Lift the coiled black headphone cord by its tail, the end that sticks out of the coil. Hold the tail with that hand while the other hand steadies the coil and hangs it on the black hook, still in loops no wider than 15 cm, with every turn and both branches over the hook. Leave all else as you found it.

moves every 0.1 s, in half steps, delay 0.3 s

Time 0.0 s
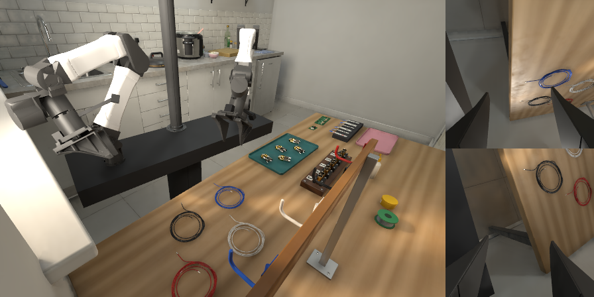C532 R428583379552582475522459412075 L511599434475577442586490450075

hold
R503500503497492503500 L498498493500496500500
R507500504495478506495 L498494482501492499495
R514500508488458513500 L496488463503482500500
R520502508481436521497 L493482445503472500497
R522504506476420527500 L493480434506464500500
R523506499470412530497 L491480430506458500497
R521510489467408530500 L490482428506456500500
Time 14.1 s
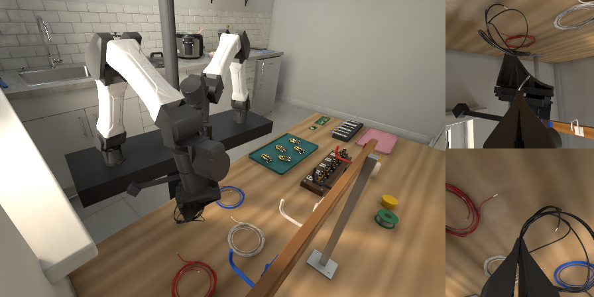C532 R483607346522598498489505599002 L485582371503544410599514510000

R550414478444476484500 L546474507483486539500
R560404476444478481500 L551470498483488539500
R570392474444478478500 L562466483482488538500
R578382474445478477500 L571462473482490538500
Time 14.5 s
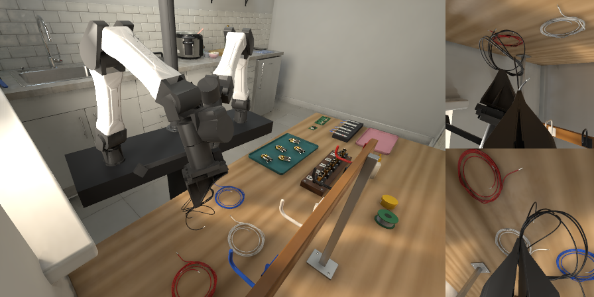C532 R488596347530593480479528594002 L494582375505541409595527517000

R585372475447478475500 L575460466483490536500
R591366475446476473500 L575458463483490536500
R593366479448476471500 L573460459485492535500
R593370482449476472500 L572460454485492535500
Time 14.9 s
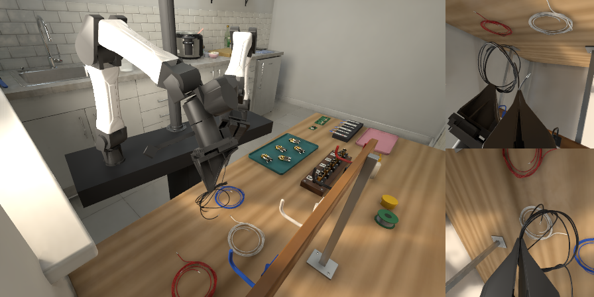C532 R498582346542583464472550582002 L506580374507537407588542523000

R598374482449476472500 L570464450486492536500
R607380481448476471500 L571468449487492535500
R615388484448476471500 L569470449487492535500
R618398486449476472500 L564470450487492535500
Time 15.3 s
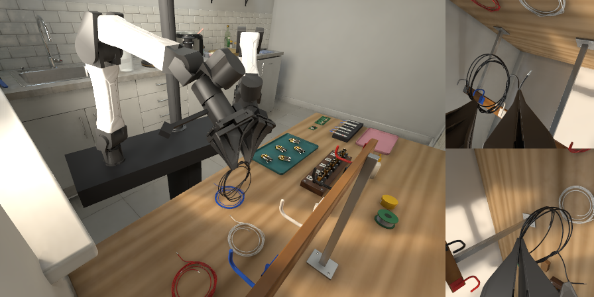C532 R509568345555570454471567568001 L518576369509532406580554526000

R607406490454480474500 L555474455490494532500
R587418491459484476500 L541478461491496527500
R558438493470490483500 L523484472
hold
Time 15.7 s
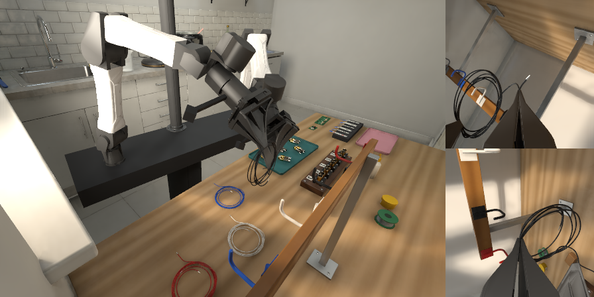C532 R524554345569552449473583549001 L530572362511529405570566528000

hold
R508482494491500495500
hold
R504490496
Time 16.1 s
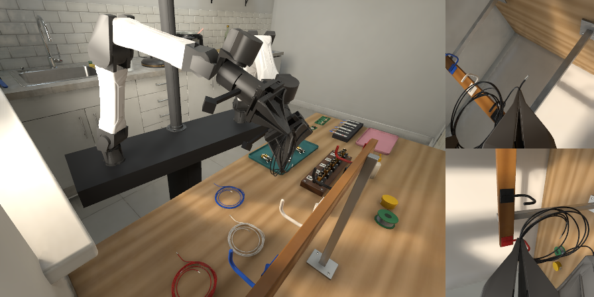C532 R534546345576539448478591535001 L537569357511526404563573527000

hold
hold
R508496491 L504504493
R515500481 L511508485
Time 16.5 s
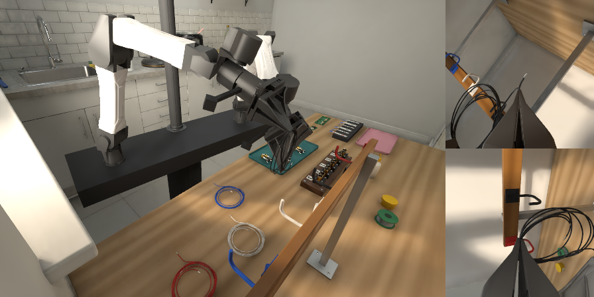C532 R535544344577536448479592533001 L536569357510526404562574526000

R527504471 L521512474
R535506462 L531516466
R545508457 L536518460
R549508455 L538518459
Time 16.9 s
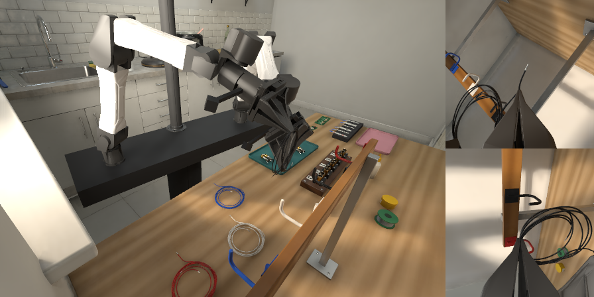C532 R535544343577536447479592533001 L537569356510525404562574526000

R553504459 L538516462
R555502461 L538516464
R554502465 L538516467
R548512468 L537518471
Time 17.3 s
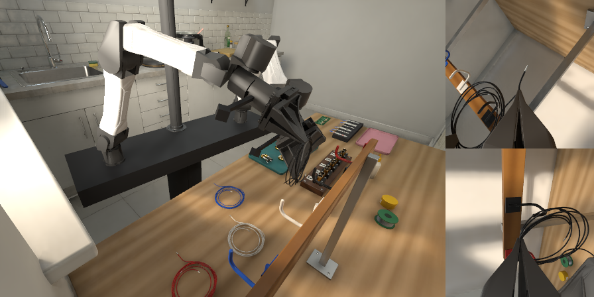C532 R541546336576536446480592533001 L544570350511524404561575526000

R537528477 L532530480
R528544487 L525544490
R518556498 L516558501
R514560502 L509564505
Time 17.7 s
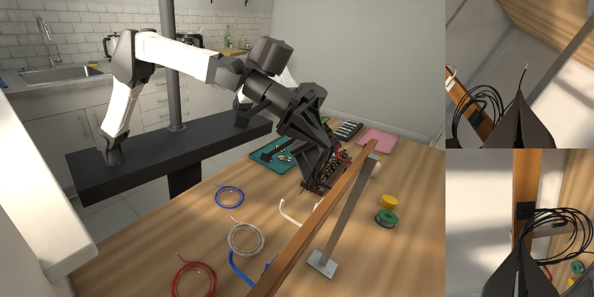C532 R549545331577532446483593531001 L551570344511524403561575525000

R513552504 L503556503
R511538502 L500542500
L498520496
R510504501
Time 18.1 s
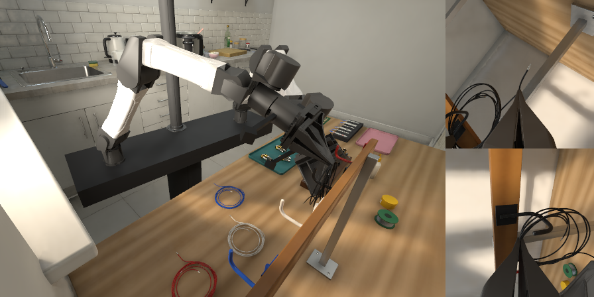C532 R551554330576537447479592533001 L554579344510528405560575528000

hold
hold
hold
hold
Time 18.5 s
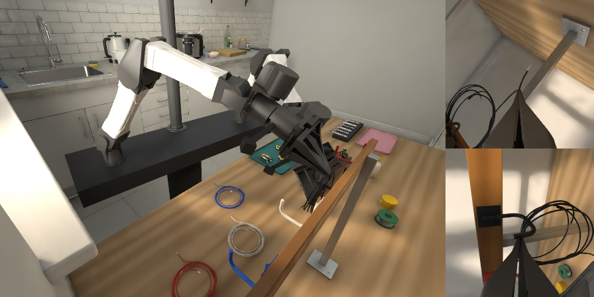C532 R552558330576536447479592533001 L554583344510528405560575528000

R506500500499498499519
hold
hold
hold
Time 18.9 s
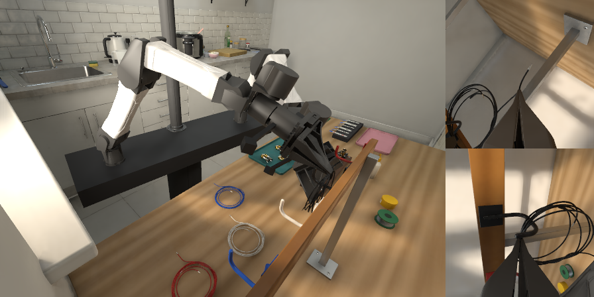C532 R552557330577536447480592532004 L554583344510527404561575527000

hold
R502498504
R495494509 L499502499499502499522
R481488521
